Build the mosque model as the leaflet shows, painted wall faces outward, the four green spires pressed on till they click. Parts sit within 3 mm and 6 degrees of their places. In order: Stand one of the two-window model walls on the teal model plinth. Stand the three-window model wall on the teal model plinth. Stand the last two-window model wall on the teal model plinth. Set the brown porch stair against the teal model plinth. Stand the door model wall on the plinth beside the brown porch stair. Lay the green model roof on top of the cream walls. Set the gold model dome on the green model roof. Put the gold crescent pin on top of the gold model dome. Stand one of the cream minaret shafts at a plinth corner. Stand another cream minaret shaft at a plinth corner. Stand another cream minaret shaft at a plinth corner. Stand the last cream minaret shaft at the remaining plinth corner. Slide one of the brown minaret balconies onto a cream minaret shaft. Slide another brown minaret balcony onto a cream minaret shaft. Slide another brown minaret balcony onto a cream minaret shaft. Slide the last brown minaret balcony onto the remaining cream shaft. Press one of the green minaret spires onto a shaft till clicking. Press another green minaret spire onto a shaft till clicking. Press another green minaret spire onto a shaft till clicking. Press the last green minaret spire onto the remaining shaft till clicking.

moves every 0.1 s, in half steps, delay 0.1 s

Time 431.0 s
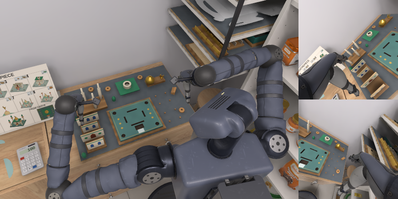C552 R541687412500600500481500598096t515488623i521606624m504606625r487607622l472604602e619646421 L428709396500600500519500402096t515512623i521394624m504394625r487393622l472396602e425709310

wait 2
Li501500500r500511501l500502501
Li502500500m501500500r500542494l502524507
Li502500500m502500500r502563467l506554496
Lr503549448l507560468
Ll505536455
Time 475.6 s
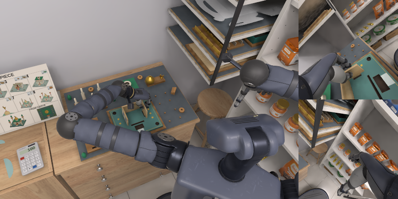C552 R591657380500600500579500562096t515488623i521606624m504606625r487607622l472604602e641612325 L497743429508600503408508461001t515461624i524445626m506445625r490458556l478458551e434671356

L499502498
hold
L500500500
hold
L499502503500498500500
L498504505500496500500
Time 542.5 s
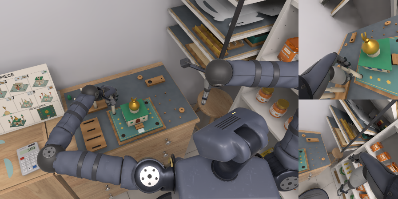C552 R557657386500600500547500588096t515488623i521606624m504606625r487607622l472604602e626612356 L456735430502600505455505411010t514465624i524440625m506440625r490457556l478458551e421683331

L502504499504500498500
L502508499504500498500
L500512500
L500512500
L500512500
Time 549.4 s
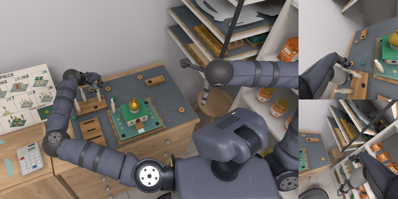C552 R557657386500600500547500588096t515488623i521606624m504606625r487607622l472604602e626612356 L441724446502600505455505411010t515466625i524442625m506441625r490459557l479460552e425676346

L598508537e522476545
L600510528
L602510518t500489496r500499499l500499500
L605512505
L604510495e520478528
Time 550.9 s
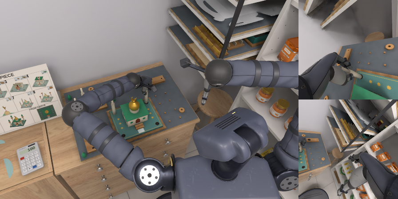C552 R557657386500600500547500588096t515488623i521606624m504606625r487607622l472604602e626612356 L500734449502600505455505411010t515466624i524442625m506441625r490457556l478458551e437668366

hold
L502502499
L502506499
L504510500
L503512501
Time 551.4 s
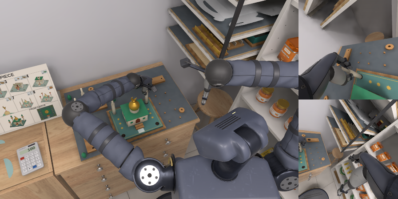C552 R557657386500600500547500588096t515488623i521606624m504606625r487607622l472604602e626612356 L501736449502600505455505411010t515466624i524442625m506441625r490457556l478458551e437668366

L500512500
L499510498
L500510500
L500510500
L500508500
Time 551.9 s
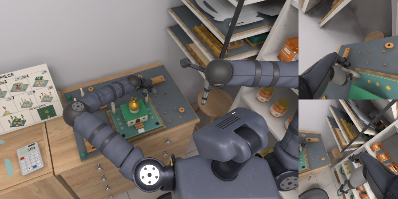C552 R557657386500600500547500588096t515488623i521606624m504606625r487607622l472604602e626612356 L501738449502600505455505411010t515466624i524442625m506441625r490457556l478458551e438670367

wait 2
Lt500493498i499503499m500504499
Lt500498500i500501500m500501500
Lt500501500i500499500m500499500
Lt500502500i500498500m500498500
Lt500503500i500496500m500496500
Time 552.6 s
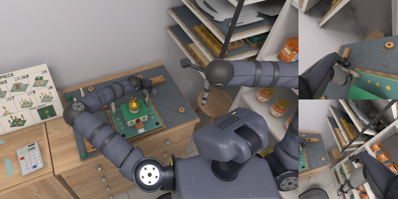C552 R557657386500600500547500588096t515488623i521606624m504606625r487607622l472604602e626612356 L501739449502600505455505411014t515469624i524440625m506439625r490457556l478458551e438670367

Lt500505500i500494500m500494500r500500501l500500501
Lt500507500i500492500m500492500r500500503l501502503
Lr500501503l501503504
Li500496500r500502506l500501504
Lr500501504l500500503
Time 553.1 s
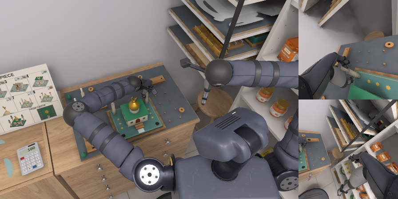C552 R557657386500600500547500588096t515488623i521606624m504606625r487607622l472604602e626612356 L501739449502600505455505411030t515476624i524431625m506431625r490459561l478460556e438670367

L500494500r500500504l500500503
L500476500m501500500r500500502
L500454500r500500502
L502432499r500500502l501500501e501470488
L493420503t501498500m500501500r500501502l501501502
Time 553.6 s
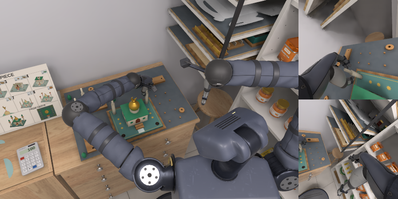C552 R557657386500600500547500588096t515488623i521606624m504606625r487607622l472604602e626612356 L501730449503600505455506411030t515476624i524431625m507431625r490459565l478460558e437666365

L465422510501498502500t501494499i500502500m500503499r500501500l501500500
L435438518498496501500t500499500i499500500m500501500r500500501l500500501
L413464526498496501500i500501500
L401484530500494500500
L396498528500494500500e485516483
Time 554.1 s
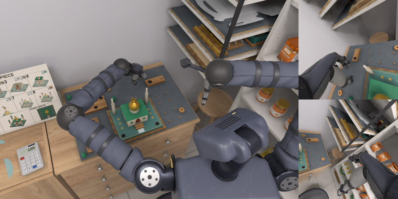C552 R557657386500600500547500588096t515488623i521606624m504606625r487607622l472604602e626612356 L480716455502600505459505409027t515474624i524432625m507432625r490459566l478461560e434667360

L394502524500494500500e487516486
L393502518500494500500e488514484
L394504511500494500500
L393504503501494502500
L393504494501494502500
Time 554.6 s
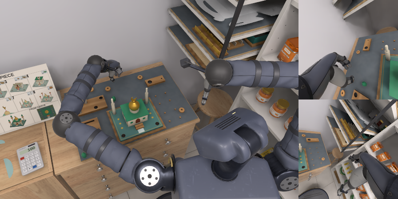C552 R557657386500600500547500588096t515488623i521606624m504606625r487607622l472604602e626612356 L451717457502600505463505407027t515474624i524432625m507432625r490459566l478461560e430671355

L394504487500494500500
L395502479500494500500e488510479
L397504474500494500500e489508477
L400504472501494502500e490510478
L405510472499494503500e493512486
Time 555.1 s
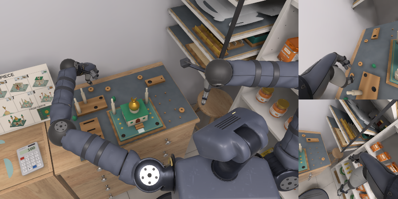C552 R557657386500600500547500588096t515488623i521606624m504606625r487607622l472604602e626612356 L425718452501600505468505405027t515474624i524432625m507432625r490459566l478461560e427675350

L418514477498494501500e497510493
L454524487
L485528496
L498518501
hold
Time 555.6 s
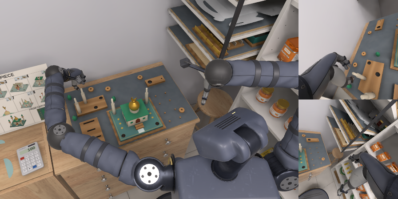C552 R557657386500600500547500588096t515488623i521606624m504606625r487607622l472604602e626612356 L413724449501600504471504405027t515474624i524432625m507432625r490459566l478461560e426678349

L502498499
hold
L500502500
L502514499
L502528499502500499500
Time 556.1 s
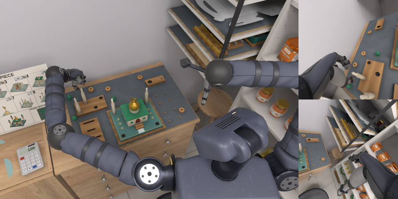C552 R557657386500600500547500588096t515488623i521606624m504606625r487607622l472604602e626612356 L414725448501600505471505405027t515474624i524432625m507432625r490459566l478461560e426678349

L501540497
L500546500
L500548500
L502544499
L502534499
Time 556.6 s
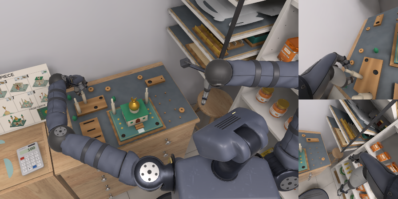C552 R557657386500600500547500588096t515488623i521606624m504606625r487607622l472604602e626612356 L414737448501600505471505405027t515474624i524432625m507432625r490459566l478461560e426682348

L500522500
hold
hold
Lt500499500i500501500m500502500
Lt500496500i500504500m500505500
Li500504500m500505500
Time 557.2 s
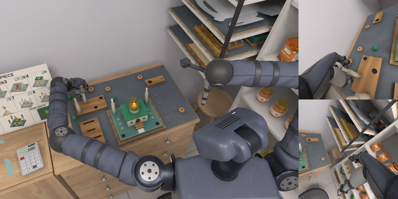C552 R557657386500600500547500588096t515488623i521606624m504606625r487607622l472604602e626612356 L414740448501600505471505405026t515474624i524433625m507433625r490459566l478461560e426683349

Lt500496500i500504500m500506500
Lt500496500i500504500m500506500
Lt500496500i500504500m500506500
Lt500496500i500505500m500506500
Lt500501500i500505500m500500499
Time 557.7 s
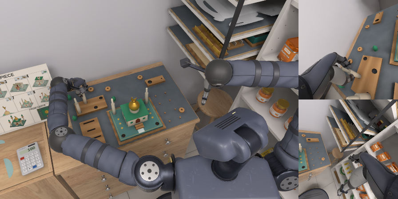C552 R557657386500600500547500588096t515488623i521606624m504606625r487607622l472604602e626612356 L414740448501600505471505405013t515469625i524440625m507441626r490459566l478461560e426683349

Li500505500
hold
Lt500492498i499501499m499505499r500500499l500500499
Lt501487497i499502499m499507499r500500497l501500497
Lt501489498
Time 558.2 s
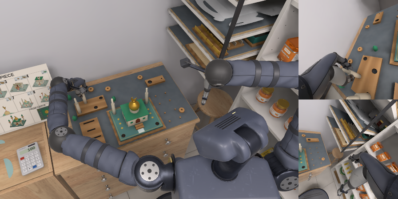C552 R557657386500600500547500588096t515488623i521606624m504606625r487607622l472604602e626612356 L414740448501600505471505405011t515468624i524443625m506442626r490459565l479461559e426683349

L502490499i499503499m500505498r500500497l501499497
L502476499i499504498r500500497
L502458499r500500497l500500498
L504446498r500500497l500500498e500478496
L518438482500504500500
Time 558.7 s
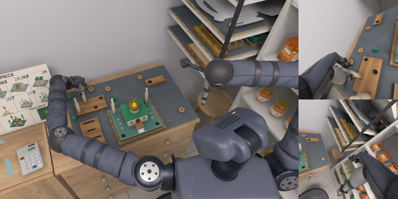C552 R557657386500600500547500588096t515488623i521606624m504606625r487607622l472604602e626612356 L414732448501600505471505405010t516468625i523443625m506442626r490460560l479460555e425680348

L538434464500510500500t500491497r500499497l500499498
L557456444500516500500
L571486431499518498500t500490497m500506497l500499498
L579506424499520498500t500488497i499505499m500507497r499499498l500499498
L582512425499522498500
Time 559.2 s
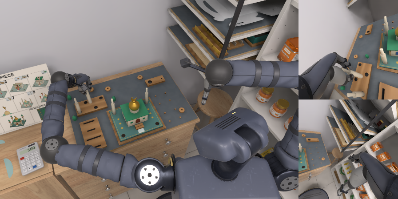C552 R557657386500600500547500588096t515488623i521606624m504606625r487607622l472604602e626612356 L428723435502600505459506409010t516468624i523443625m507443626r490459558l478459552e421682331

L582512425499522498500m499507497r500499499
L581512424500522500500t500488496r500499499
L581510424499522498500
L581512424497522499500
L582512425497522499500e505528455
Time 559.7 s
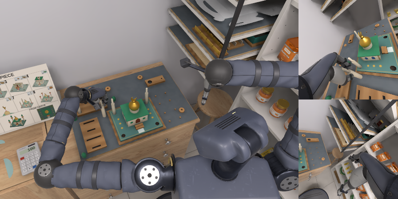C552 R557657386500600500547500588096t515488623i521606624m504606625r487607622l472604602e626612356 L450726415503600505442506419010t516468624i523443626m506443626r490457556l478458551e420689316

L582512425499522498500
L577514430499520498500
L570518433497518499500
L547524455499514498500
L520530482
